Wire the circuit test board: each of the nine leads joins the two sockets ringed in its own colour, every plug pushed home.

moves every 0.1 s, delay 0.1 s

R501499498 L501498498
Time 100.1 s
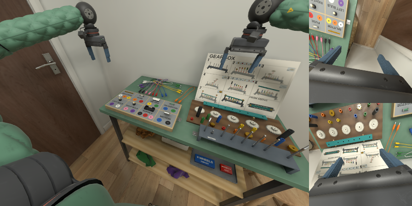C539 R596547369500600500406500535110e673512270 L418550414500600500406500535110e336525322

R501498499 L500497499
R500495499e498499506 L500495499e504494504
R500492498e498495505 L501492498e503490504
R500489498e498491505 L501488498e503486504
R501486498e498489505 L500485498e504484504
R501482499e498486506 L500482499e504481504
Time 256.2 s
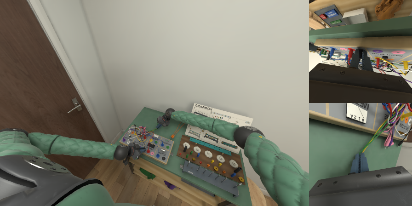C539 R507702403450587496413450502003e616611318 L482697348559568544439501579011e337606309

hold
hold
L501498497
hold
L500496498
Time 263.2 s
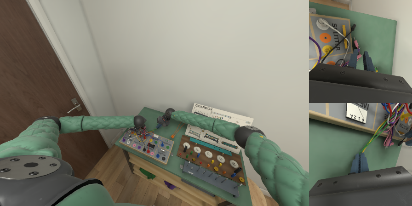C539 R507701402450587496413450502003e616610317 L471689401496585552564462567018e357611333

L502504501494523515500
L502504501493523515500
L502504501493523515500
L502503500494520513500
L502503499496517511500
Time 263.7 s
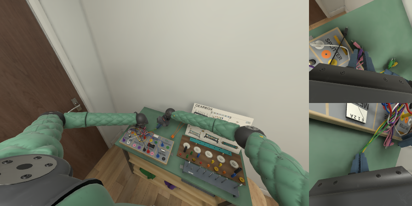C539 R507701402450587496413450502003e616610316 L472693402493590544593491535018e360607339

L501502499497511507500
hold
hold
hold
hold
L503503505500505500497
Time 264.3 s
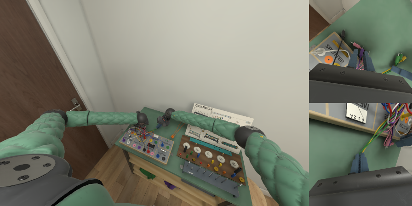C539 R507701402450587496413450502003e616610316 L472694402491591541597500522018e362607341

L505507510500510500497
L504510508499512500500
L502511503499511500500
L501510500500507500500
L501508497500503500500
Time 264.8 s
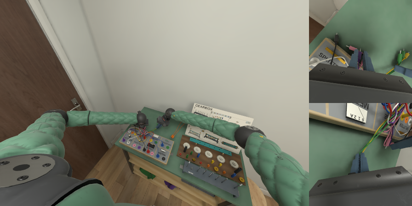C539 R507701402450587496413450502003e616610316 L473699405497591541600500507015e362606341

L501506495
L502503495
L502501495
hold
L501499497
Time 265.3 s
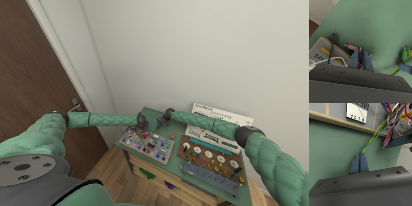C539 R507701402450587496413450502003e616610316 L474702404498591541600500504015e363608341

L501498498500500500485
L500498498
hold
hold
hold
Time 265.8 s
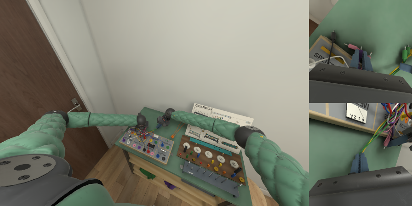C539 R507701402450587496413450502003e616610316 L473702404498591541600500504011e363608341

hold
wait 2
L499488498
L497478497501498500500
L495476496502489500500
L495480495503480501500
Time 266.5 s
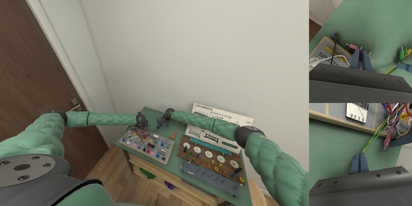C539 R507701402450587496413450502003e616610316 L473698403498591541600500505011e361606340

L494484494504476502500
L494485492504475502500e512508506
L493486491504475502500e512508506
L492487489504474502500e512510505
L492489487503475502500
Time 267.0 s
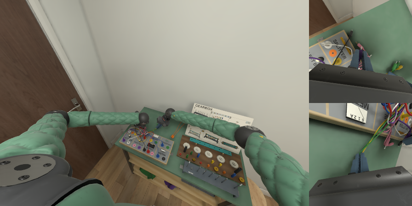C539 R507701402450587496413450502003e616610316 L469689400478588542588500547011e364609342

L493489486503476503500
L493490486503476503500
L494491484503475504500
L495493484502475504500
L495494483501475504500
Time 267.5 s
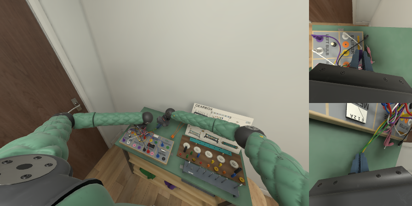C539 R507701402450587496413450502003e616610316 L465685393456584531558499582011e369614343

L495495482501475504500e515505508
L496496482501475504500e514488518
L498496482501475504500e515474527
L499496481500475504500e515470528
L499497482500475504500e514475523
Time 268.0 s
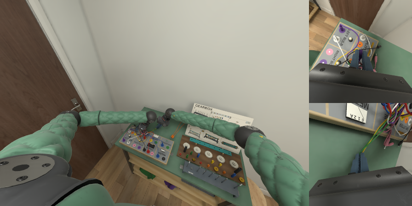C539 R507701402450587496413450502003e616610316 L462683384440580509514500599011e376612349

L500497482500475503500e512482516
L501498481499474503500e511489512
L502498481498475503500e509495508
L502499480498475504500e508494508
L503499481498475504500e507489509
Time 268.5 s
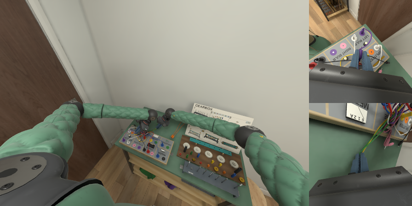C539 R507701402450587496413450502003e616610316 L462682374438575475463500593011e380601357

L504500482498475503500e506486509
L505500483498475503500e504485508
L505500482498475503500e503484508
L506500482497476502500e500492503
L507500480498483501500e499500499
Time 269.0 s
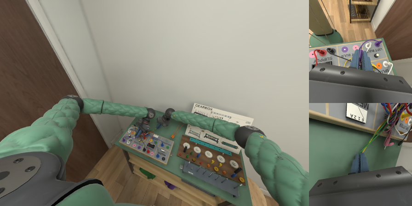C539 R507701402450587496413450502003e616610316 L464683365450570449428499569011e380594360

L506501478499492500500
L504500485
hold
hold
hold
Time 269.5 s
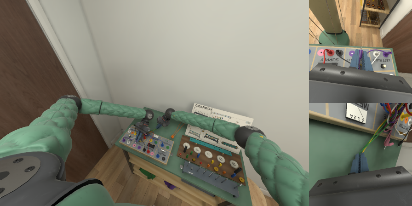C539 R507701402450587496413450502003e616610316 L466684358459569440417500556011e378594359

L500499498
hold
hold
hold
L502498491
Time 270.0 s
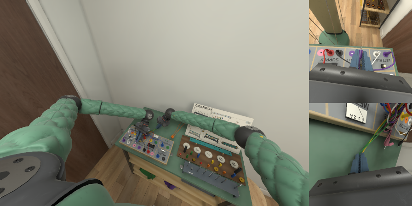C539 R507702402450587496413450502003e616610316 L466684358459568440417500556011e378594358

L503498484
L503499478
L502499476
L502498477
L503498480500500500500
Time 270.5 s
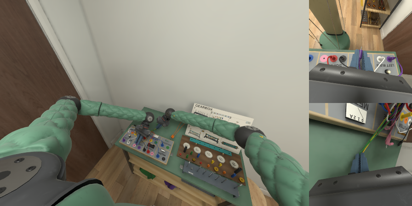C539 R506701401450586496413450502003e616610316 L467684349459569440417500556011e376596357

L503499488505499497500
L502499495512498493500
L501499498518498490500e481489491
L500499499522498488500
L501499501523498487500
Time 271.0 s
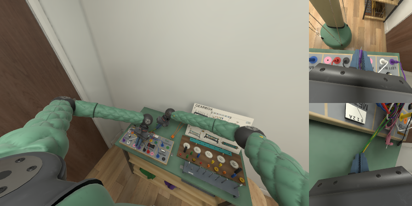C539 R506701401450586496414450502003e616610316 L468685346469584455416497554011e367592352

L502499501524498486500
L503499502524498486500
L503500502524497486500
R503499500 L503500502525497486500
L502500502525498486500e479496480
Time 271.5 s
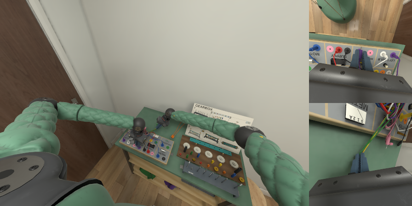C539 R507701401450586496414450502003e617611316 L469685348491599492413496549011e356589343

L502500503525498486500
L503500502524498486500
L502501501524498486500
L502502501524498487500
L502503500521498489500
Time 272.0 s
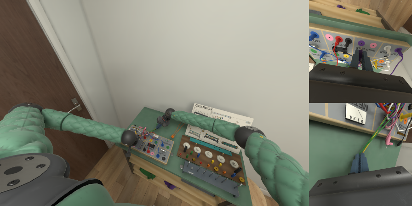C539 R507701402450586496414450502003e617610316 L470687351515592536410498543011e346589332

L501504498515499491500
L501506497508500495500
L500507497
L500504498
L500502498
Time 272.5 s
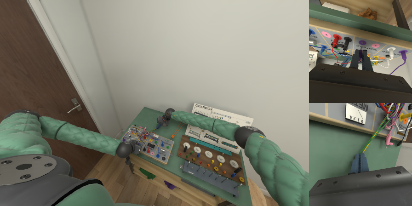C539 R507701402450586496414450502003e617611317 L471690352525579556409500541011e344594327

hold
L501499497
hold
hold
hold
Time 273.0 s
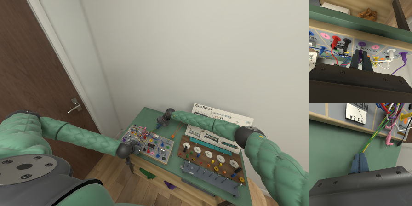C539 R507701402450586496413450502003e617611317 L471691352525579556409500541011e344595327

L500502497
L500506497e504501504
L500506498
L501506498
L500508497
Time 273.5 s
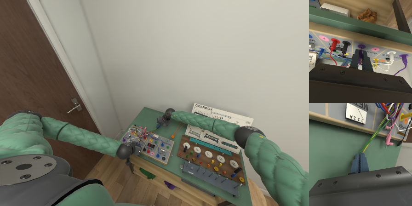C539 R507701402450586496413450502003e617611317 L471694352525579556409500541011e344595328

L500510497
L500511497
L500511497
hold
hold
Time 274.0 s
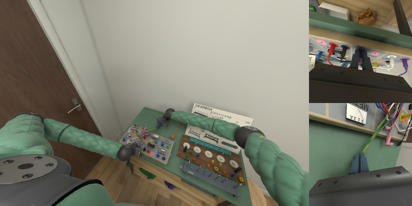C539 R507701402450587496413450502003e616611317 L471697352525578558409499541011e345598328

hold
L500508497
L500509497
hold
hold
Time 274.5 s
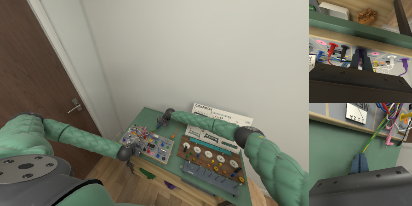C539 R507701402450587496413450502003e616611317 L471697352526577558409499541011e345598328

L500504497
L500501497498500501510
L500500497498500501505
L501499497
hold
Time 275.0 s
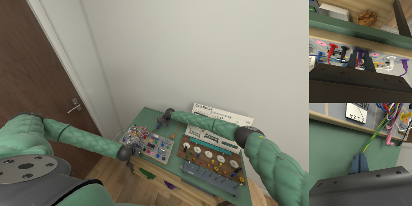C539 R507701402450587496413450502003e616611317 L471698351525579557409500541021e345598327

hold
hold
L500497498
L498487494
L496475491499503501500
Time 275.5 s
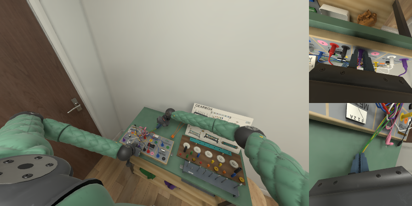C539 R507701402450587496413450502003e617611317 L470696351525579556409500541016e345597327

L497471492495514503500
L498471494491526506500
L499473498489530509500e487459500
L500473502490530510500e493465504
L502475506491530510500
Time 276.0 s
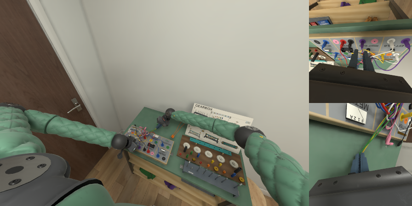C539 R507701402450587496413450502003e617611317 L469682349533588534430498571016e338581325

L502475509492531511500
L502476512493532513500
L503478514495532514500
L504483517497531514500
L505485520498532515507e526496533
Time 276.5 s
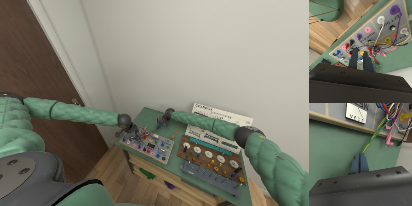C539 R507701402450587496413450502003e617611317 L469670356522597505482499598016e340572331

L504488522500531515500e529495534
L504490523502530514500e530495532
L505492525504531514500
L505494524506531514500
L505497524507531513500
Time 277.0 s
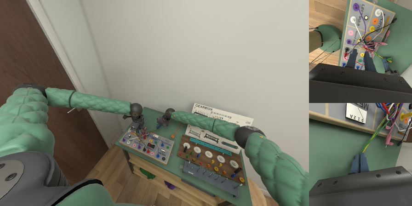C539 R507701402450587496413450502003e617610316 L471665369497600502540500592023e354569346

L506498525509532512500
L506501525510531511500e523497519
L506502524511530509500e519496515
L506505524512531508500
L506507522513531507500
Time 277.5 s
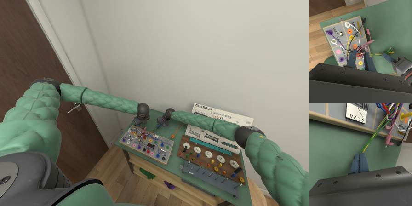C539 R507701402450587496413450502003e616610316 L474666383484595526585500553023e365567356

L505510520514531505500
L505514517514531503500
L504518513514531501500e495505495
L504520510514530500500
L503523506514529498500
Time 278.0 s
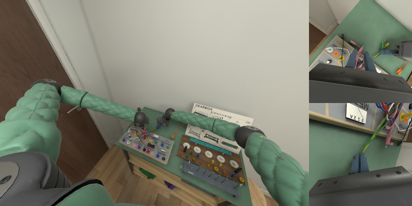C539 R507701402450587496413450502003e616610316 L476674393502584554600500497023e365569356

L503527502512527497500
L501530500508517498500
L500530499503506499500
L501519498
L501506499
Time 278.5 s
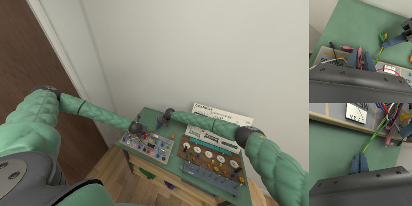C539 R507701402450587496413450502003e617610316 L478690395522575562594501466023e362577352

hold
L500498498
hold
hold
hold
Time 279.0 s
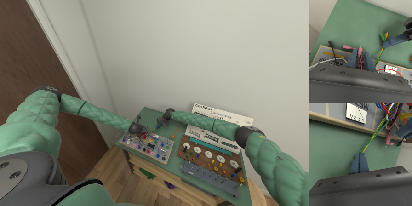C539 R507701402450587496413450502003e617610316 L477690395522575562594500466023e362577352

L503503503500501500495
L505508506500502500500
L505512506e513503510
L504514505e513506509
L503512503e510508506
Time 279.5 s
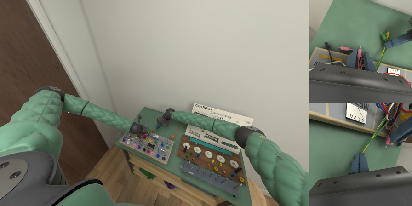C539 R507701402450587496413450502003e617610316 L479695398524575561593500464023e365578354

L501509500e507507504
L500503498
L500500498500500500500
hold
L501499499500500500482
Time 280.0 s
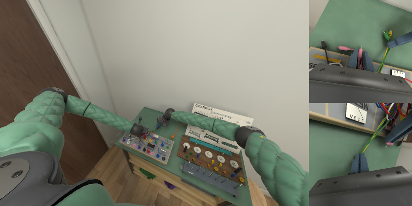C539 R507701402450587496413450502003e617610316 L479698398524575561593500464018e366580355

hold
hold
hold
hold
hold
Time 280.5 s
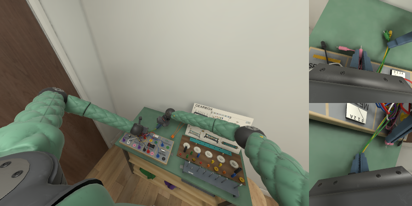C539 R507701402450587496413450502003e617610316 L479698399524575561593500464011e366580355

hold
hold
hold
hold
hold
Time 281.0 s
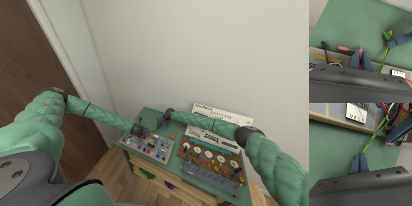C539 R507701402450587496413450502003e617610316 L479698399524575561593500464011e366580355

hold
L499488498499498500500
L496478497497494501500
L494478497492485502500
L494483497487476503500
L494486495484473503500
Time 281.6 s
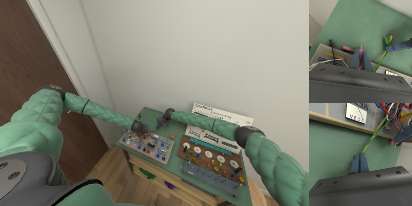C539 R507701402450587496413450502003e617610316 L477691398513581557598499480011e366576355

L493486494483472501500e516492512
L492488492483471499500e511492509
L492487491484471498500
L491488488484472496500
L492489487485472494500
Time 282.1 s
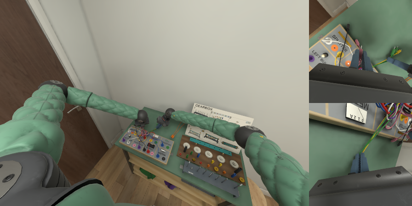C539 R507701401450587496413450502003e616610316 L472685394490595530595500532011e369572358

L494490486486472492500
L495491485486472491500
L496493484487472489500e488501490
L498493484489472488500
L499494483490472487500
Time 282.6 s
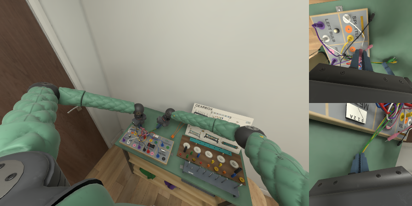C539 R507701401450587496413450502003e617610316 L470681387499600501564499577011e362572353

L500495483492473486500
L501495483494472485500
L503496482495472485500
L505497482496472484500
L505497483498472483500e482501479
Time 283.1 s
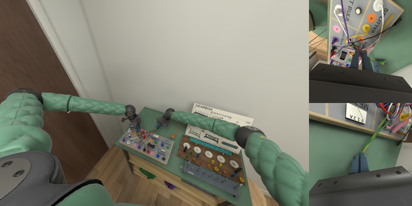C539 R507701402450587496413450502003e617610316 L470680378528596496516500599011e349573341

L506497483500472483500
L507498483502472484500
L507498485503476486500
L506498487504479488500
L508499485504480489500
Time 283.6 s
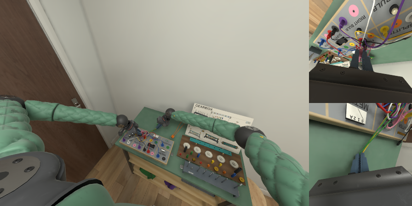C539 R507701402450586496413450502003e617610317 L474679371551584518467500594011e339574328

L511500480505481490500
L515500475505484492500
L520500470503491495500
L523501467
L525502467
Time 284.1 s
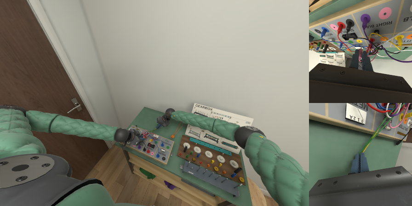C539 R507701402450586496413450502003e617611317 L481680359555575538443500582011e338584324

L527503466e517523513
L527506466e519525514
L526509467
L520513474
L514515481
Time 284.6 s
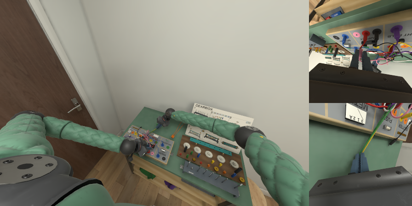C539 R507701402450586496414450502003e617610316 L495685343555575538443500582011e348600329

L508513489
L504510494
L502506496
L501503497
hold
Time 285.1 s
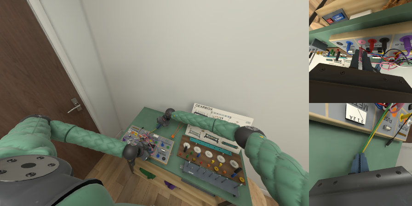C539 R507701402450586496413450502003e617611317 L496690341555574538443500582011e350604329

L501501497
hold
hold
hold
hold
hold
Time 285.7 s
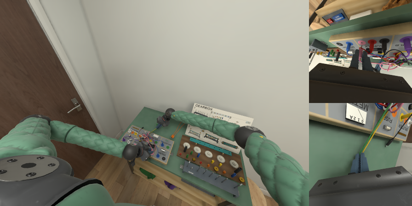C539 R507701402450586496413450502003e617611317 L496690341555574538443500582011e350604329

hold
hold
hold
R501498498 L501492499500498500500
R499498496 L500485501501494500500
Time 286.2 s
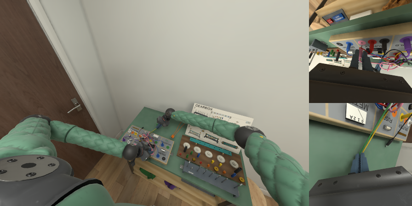C539 R507701402450586496413450502003e617611317 L496690341555574538443500582011e350604329

R497497494 L500483500502489500500
R496496493 L501484499502484499500e507511501
R496497493 L502485498502482499500e511516502
R497498494 L503485497502482499500e513519503
R498498495 L503487494502483499500e514521502
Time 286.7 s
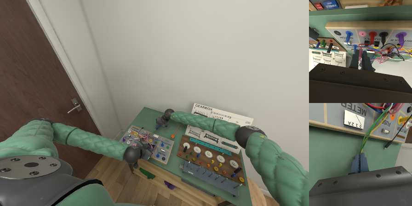C539 R505701399450587496413450502003e617610316 L496682341544572553423500564011e351609328

L503490492503486499500e514520502
L503494493502492500500e510513502
hold
hold
hold
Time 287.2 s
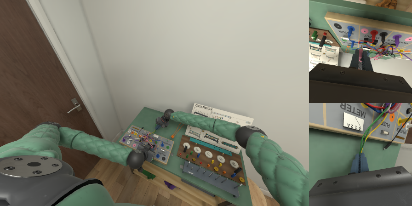C539 R504701398450587496413450502003e617610316 L497679340536570562413500550011e357617328

hold
L498503494
L495510490
L495514489
L496517490
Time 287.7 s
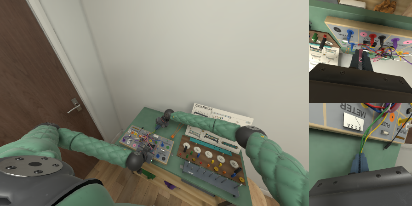C539 R504701398450587496413450502003e617610316 L495683337536570562413500550011e355618326

L498519494
L501519498
L505512505e507502506
L508506509e508500509
L506502507e506499507
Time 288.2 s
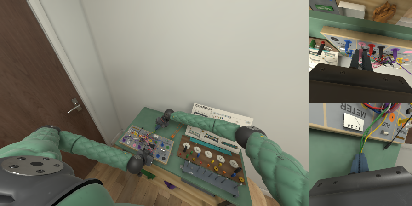C539 R504701399450587496413450502003e617610317 L496691339536570562414500550011e356621325

hold
hold
hold
hold
hold
